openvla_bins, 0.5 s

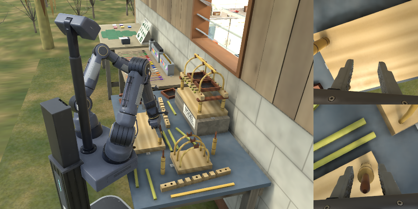R 23 182 1654, 30 86 42, -15 48 -86, 41. L -88 11 1837, 0 87 50, -15 49 -86, 41. Base. Camera 1093, 1 -87 -50

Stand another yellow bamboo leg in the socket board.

121 69 88 131 125 132 94 128 128 128 128 128 128 94 128 128 128
